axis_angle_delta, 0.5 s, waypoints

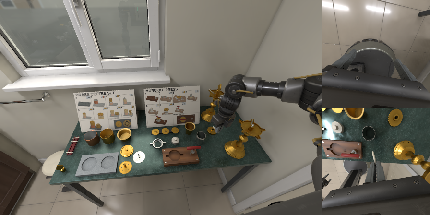R 490 -421 1029, -3 -1 -100, 18 -98 0, 4. L 15 312 523, 11 -2 -99, 97 -21 11, 110. Base. Camera 129 -19 1623, 71 -16 -69, -22 -98 0

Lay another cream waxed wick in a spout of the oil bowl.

right position: 0.2 0.1 -0.1; rotation: -0.59 0.81 -0.03 0.2; gripper: 0.0
left position: 0.0 0.0 0.0
base: -1.8 0.1 -6.6
